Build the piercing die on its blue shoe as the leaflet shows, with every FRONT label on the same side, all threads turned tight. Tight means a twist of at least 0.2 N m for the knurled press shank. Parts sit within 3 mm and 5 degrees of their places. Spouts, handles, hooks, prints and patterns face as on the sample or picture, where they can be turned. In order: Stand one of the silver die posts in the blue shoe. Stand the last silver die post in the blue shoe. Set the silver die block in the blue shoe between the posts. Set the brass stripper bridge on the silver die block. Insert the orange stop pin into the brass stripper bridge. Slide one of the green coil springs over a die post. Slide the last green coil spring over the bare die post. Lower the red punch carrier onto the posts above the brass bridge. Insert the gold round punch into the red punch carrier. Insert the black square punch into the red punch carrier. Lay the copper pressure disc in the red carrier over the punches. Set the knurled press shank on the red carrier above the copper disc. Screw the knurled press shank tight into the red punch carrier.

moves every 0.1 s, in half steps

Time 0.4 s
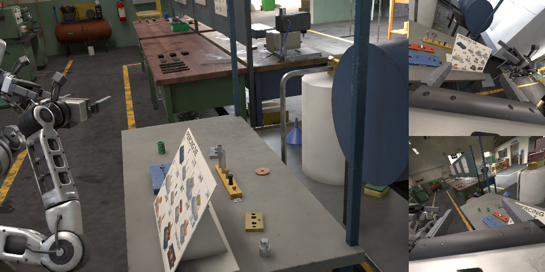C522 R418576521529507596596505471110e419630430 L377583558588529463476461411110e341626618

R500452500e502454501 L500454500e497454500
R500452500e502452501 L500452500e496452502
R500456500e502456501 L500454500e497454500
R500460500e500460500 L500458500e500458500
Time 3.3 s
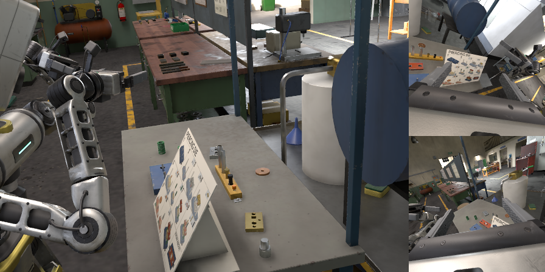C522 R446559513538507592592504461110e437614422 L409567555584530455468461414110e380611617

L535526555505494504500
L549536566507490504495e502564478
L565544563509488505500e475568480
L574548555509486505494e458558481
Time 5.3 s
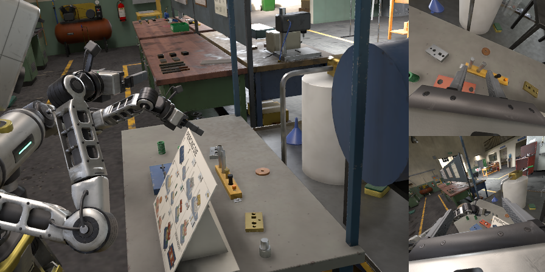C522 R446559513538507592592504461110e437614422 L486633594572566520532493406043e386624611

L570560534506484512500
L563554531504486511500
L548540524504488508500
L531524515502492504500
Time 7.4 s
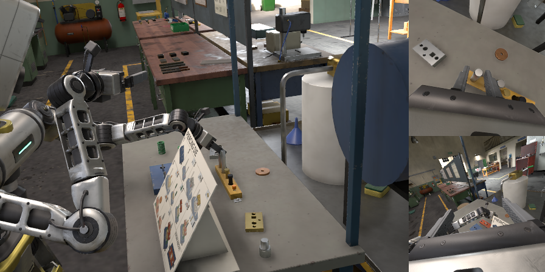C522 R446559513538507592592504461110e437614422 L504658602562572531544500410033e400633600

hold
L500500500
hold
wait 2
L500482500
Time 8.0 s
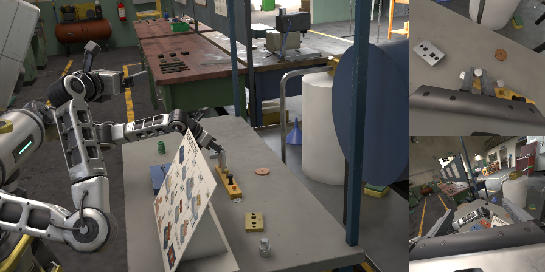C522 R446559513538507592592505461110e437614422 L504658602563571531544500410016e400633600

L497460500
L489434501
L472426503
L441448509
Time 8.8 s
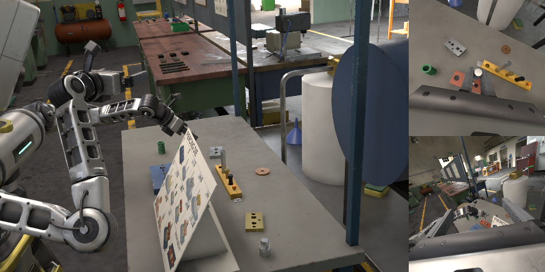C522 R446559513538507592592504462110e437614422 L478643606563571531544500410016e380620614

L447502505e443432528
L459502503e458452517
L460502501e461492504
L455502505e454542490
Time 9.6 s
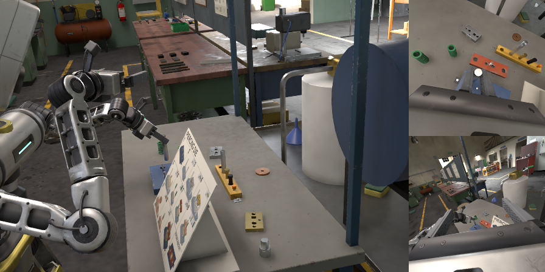C522 R446559513538507592592504462110e437614422 L452646609563571531544500410016e353627611

L464526507
L487528503
L497518500
hold
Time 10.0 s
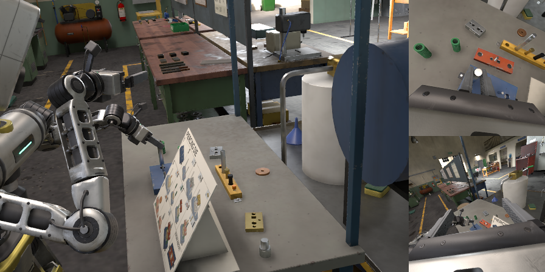C522 R446559513538507592592505461110e437614422 L449651610563571531544500410016e347632606

hold
hold
L500506500
L500514500
L500516500e496500499
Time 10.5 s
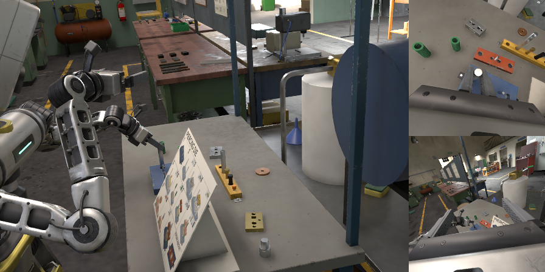C522 R446559513538507592592505461110e437614422 L449652610563571531544500410016e346633606

L500514500e496498499
L500516500e497500497
L498522499499500502500
L498534499
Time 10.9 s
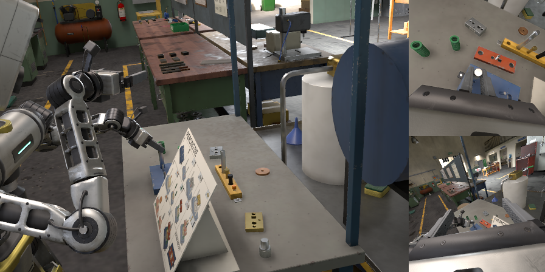C522 R445559513538507592592504462110e437614422 L449654610564570532544501410016e345632605

L497544500495500506500
L497556500
L496560499492498509500
L496568499
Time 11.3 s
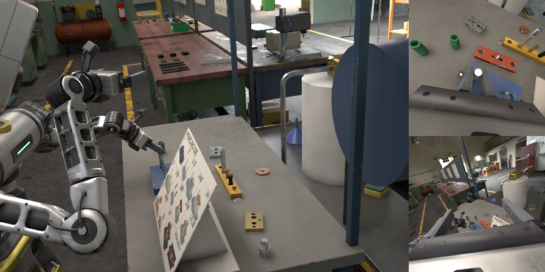C522 R445559513538507592592504462110e437614422 L449656610564570532544502410016e345633605

L494568498490500512500
L494558498
hold
hold
L498530499495500506500
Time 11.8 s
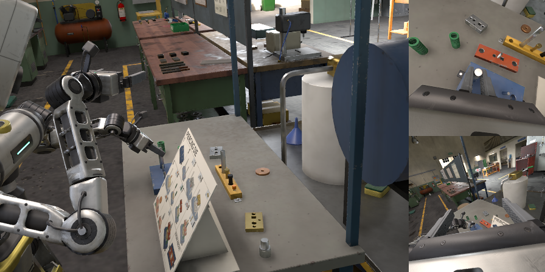C522 R445559513538507592592504462110e437614422 L449658610564570532544501410016e345634604

L500508500499500502510
L500502500500500500500
L503494500
hold
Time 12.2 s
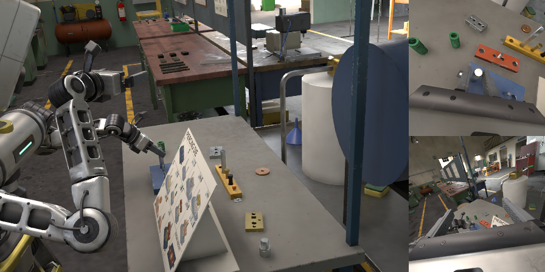C522 R446559513538507592592504461110e437614422 L449658610564570533544502410026e344635604

hold
hold
L500484500e502490507
L500464500e507484513
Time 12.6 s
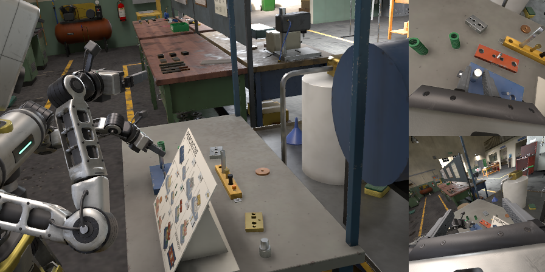C522 R446559513538507592592505462110e437614422 L449656610564570533544501410026e345634604

L505444497e518480520
L518436494500504500503e531474525
L550454484500514500500e552462535
L578484474499522502500e570450541
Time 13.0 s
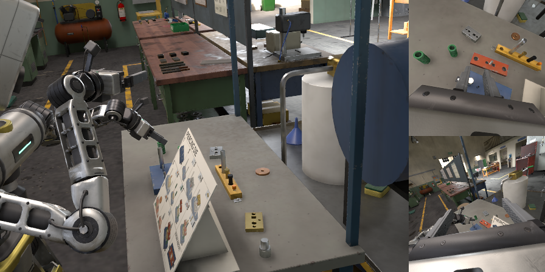C522 R446559513538507592592504461110e437614422 L454645608565570529540501408029e352628610

L593500468499526502500e578434540
L593504465499526502500e579416536
L571504473497520500500e565418525
L551504482498514499503e543440514
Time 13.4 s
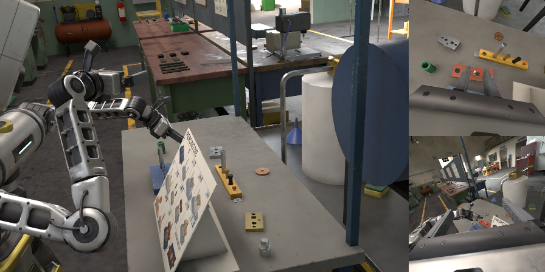C522 R446559513538507592592505461110e437614422 L473645601568571517523501403029e368611618

L541504487500512500500e537482502
L540502489499510502500e535528492
L551504482497514500500e545572477
L573504474499520502500e567584465
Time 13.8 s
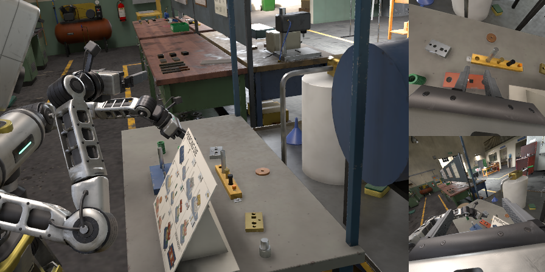C522 R446559513538507592592504461110e437614422 L482646598569572510514500401032e377615616

L586504467499524502500
L586502467500524500503
L570500474500520500500
L548500482500514500500
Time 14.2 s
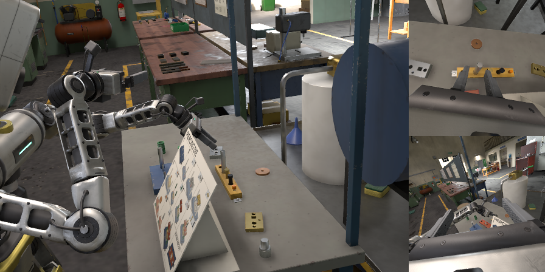C522 R446559513538507592592505461110e437614422 L500646591568573498497500400035e394626607

L529500490501508498500
hold
L503498500
hold
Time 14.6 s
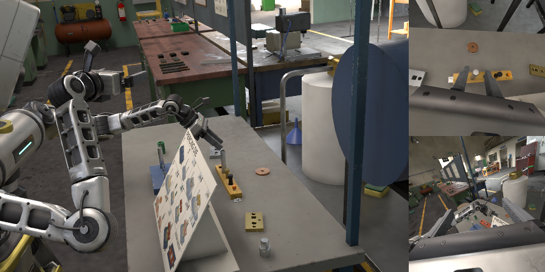C522 R446559513538507592592504462110e437614422 L504646590569573496493500400035e398627605

hold
L507516501
L512532502
L511540499499500502500
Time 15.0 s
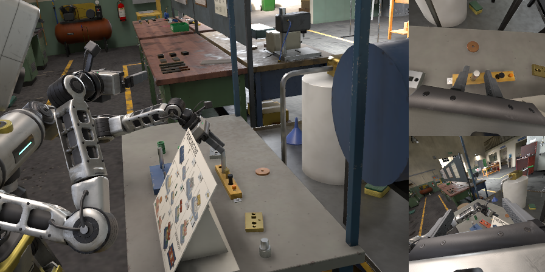C522 R446559513538507592592505461110e437614422 L505651590569573496494500400035e398628604

L508538499
L506534499
L502526501
L500514500
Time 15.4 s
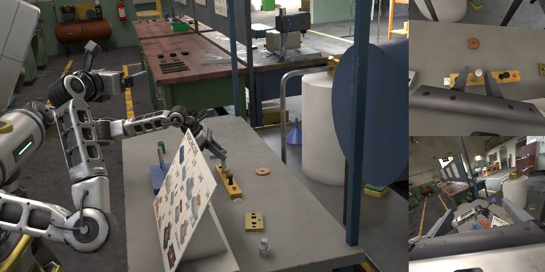C522 R446559513538507592592505461110e437614422 L506657590568573495494500400035e399630603

hold
hold
L500500500500500500465
hold
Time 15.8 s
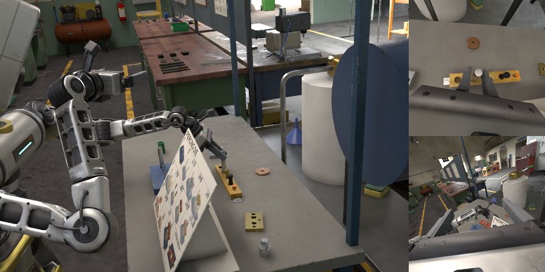C522 R446559513538507592592504461110e437614422 L506657590568573495494500400016e398630603

hold
hold
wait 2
L500480500
L496458499
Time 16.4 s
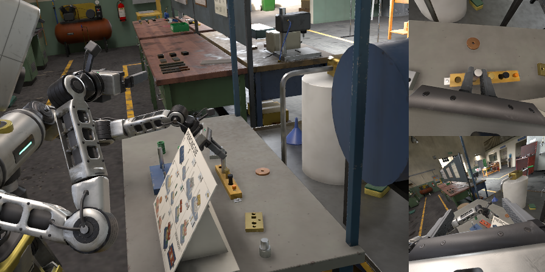C522 R446559513538507592592505461110e437614422 L506655590568573495494500400016e399630603

L475442493500504497500
L447444485498508499500
L420464481500512500500
L405484477500514500500
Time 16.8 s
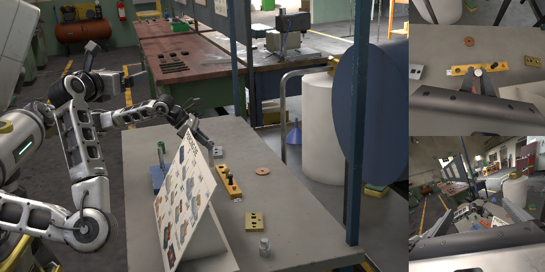C522 R446559513538507592592505462110e437614422 L493646587568572491487500401016e391624609

L409496475500514500500
L424498479500512500500
L433498481500510500500e441390534
L441496483500510500500e460332527
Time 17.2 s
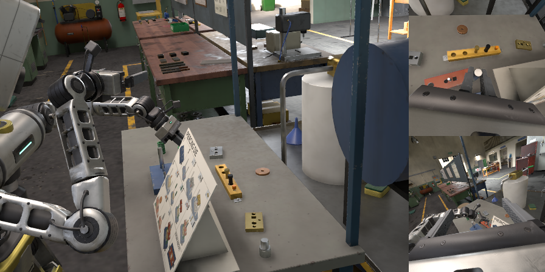C522 R446559513538507592592505462110e437614422 L478645583568572486480500402016e374607618

L451496484500510500500
L457498486499508502500
L458498489499506502500
L456496490500506500500
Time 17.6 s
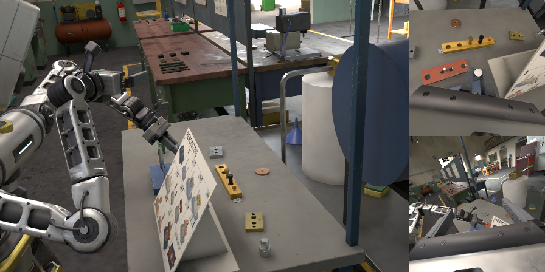C522 R446559513538507592592505462110e437614422 L467645579566573481473500404016e371578618

L446502487500508500500
L436510484500510500500
L449520487
L475530493500504500500
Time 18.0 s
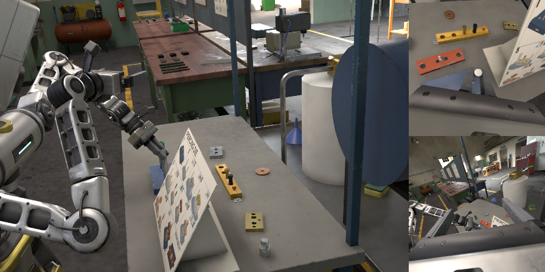C522 R446559513538507592592504462110e437614422 L456648576565572478468500405016e365569615

L493526496
hold
L500500500
hold
L500500500
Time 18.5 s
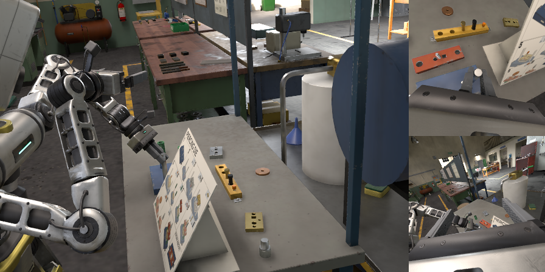C522 R446559513538507592592505461110e437614422 L455650576565572477467500405016e365572616

L500504500
L499512502
L499514502
L500512500
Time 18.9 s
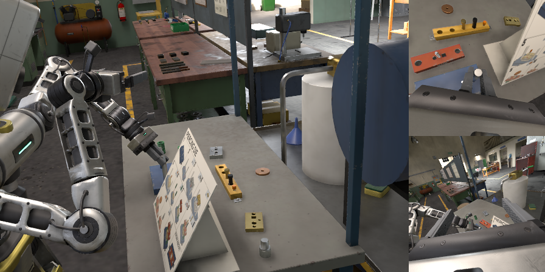C522 R446559513538507592592505461110e437614422 L455653577565572477467500405016e365574617

L500514500
L500516500502500501500
L499524502
L497534503
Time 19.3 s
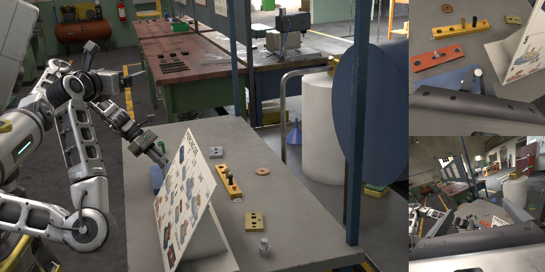C522 R445559513538507592592504462110e437614422 L455654576566572478467501406016e365576618

L497544503501498506500
L497548503501498508500
L496556505
L495556503500500510500
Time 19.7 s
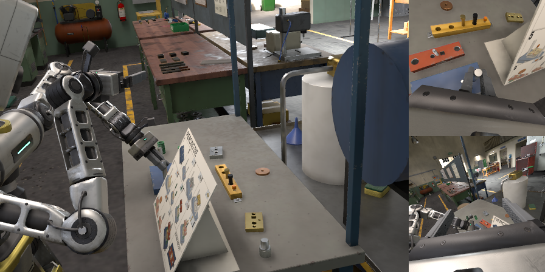C522 R445559513538507592592504461110e437614422 L455657576566572478467501406016e366580618

L495550503
hold
L495546503502498510500
hold
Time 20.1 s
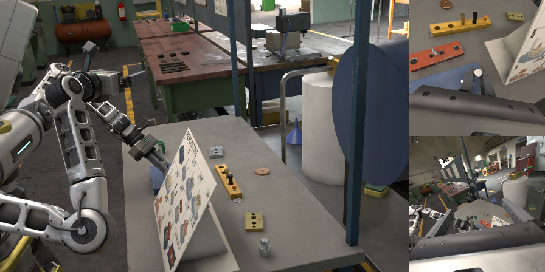C522 R445559513538507592592504461110e437614422 L455658576565572478467501406016e366580618

hold
L496524502501500506500
L500506500500500500510
L500500500
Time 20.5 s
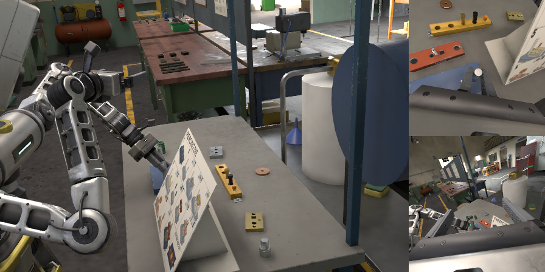C522 R446560513538507592592505461110e437614422 L455658577565572478467501406026e366580618

hold
hold
L500500500
hold
hold
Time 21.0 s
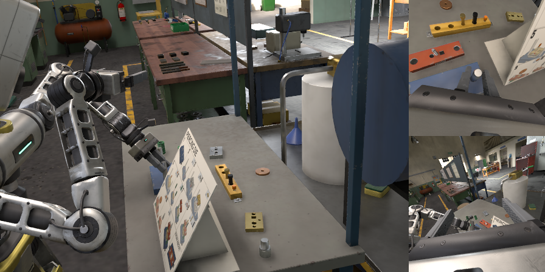C522 R446559513538507592592505462110e437614422 L455658576565572478467501406026e366580618

hold
L500480500
L502458504e496454489
L510444513500498500500e502434481
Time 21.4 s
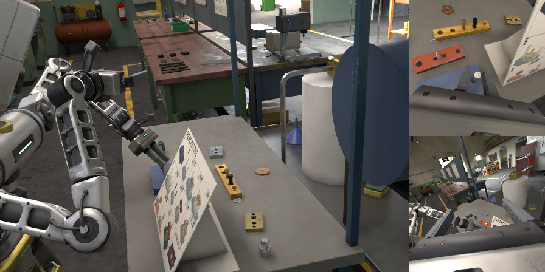C522 R446559513538507592592504461110e437614422 L456653577566572478467501406026e365575617

L524446527500496500500
L546478551498492499500
L564516570498490499503
L571534581498488499500e544540513
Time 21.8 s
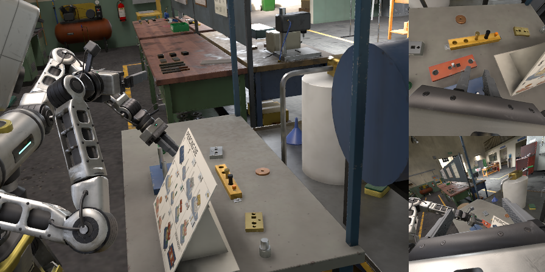C522 R446559513538507592592505461110e437614422 L467649589567572482473501404029e372567614

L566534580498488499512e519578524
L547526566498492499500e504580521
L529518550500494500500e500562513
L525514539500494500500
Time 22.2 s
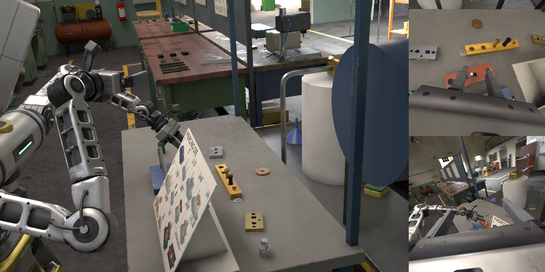C522 R446559513538507592592504461110e437614422 L476654602568572485479500402040e374582618

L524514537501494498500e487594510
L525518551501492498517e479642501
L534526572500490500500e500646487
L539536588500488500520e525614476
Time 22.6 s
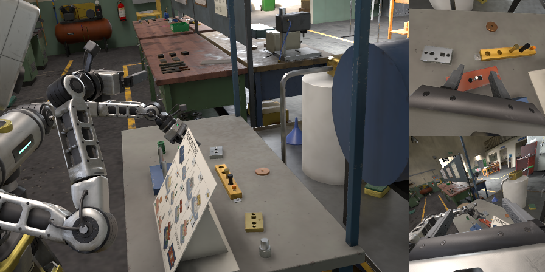C522 R446559513538507592592504462110e437614422 L483659615569571489485500401072e372608618

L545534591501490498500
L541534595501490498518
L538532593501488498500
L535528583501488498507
